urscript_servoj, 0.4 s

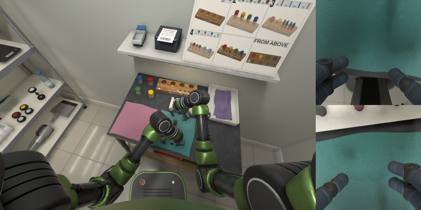R joints -4 3 114 36 -98 123, 484 -129 61, 0 -1 -100, -31 -95 1, 51, tips 0 -35 146, 12 33 147, -12 33 146. L joints -42 -2 120 35 -97 126, 319 -74 61, 0 2 -100, -29 -96 -2, 51, tips 0 35 146, 12 -33 147, -12 -34 147. Torso joints 595. Base. Head 0 57. Camera 102 0 787, 54 0 -84, 0 -100 0
servoj([-0.0710, 0.0569, 1.9849, 0.6328, -1.7057, 2.1552]) # right
rq_move(152) # right
set_thumb([0.000, -0.035, 0.146]) # right
set_index([0.012, 0.033, 0.147]) # right
set_middle([-0.012, 0.033, 0.146]) # right
servoj([-0.7346, -0.0332, 2.0894, 0.6062, -1.6973, 2.2053]) # left
rq_move(151) # left
set_thumb([0.000, 0.035, 0.146]) # left
set_index([0.012, -0.033, 0.147]) # left
set_middle([-0.012, -0.034, 0.147]) # left
set_torso([0.595])
set_base([0.000, 0.000, 0.0000])
set_head([-0.0008, 0.9998])

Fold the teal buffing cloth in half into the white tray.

servoj([-0.0763, 0.0445, 1.9127, 0.6263, -1.6334, 2.1090]) # right
rq_move(150) # right
set_index([0.012, 0.034, 0.147]) # right
set_middle([-0.012, 0.034, 0.146]) # right
servoj([-0.7166, -0.0600, 2.0277, 0.6202, -1.6377, 2.1275]) # left
rq_move(149) # left
set_index([0.012, -0.034, 0.147]) # left
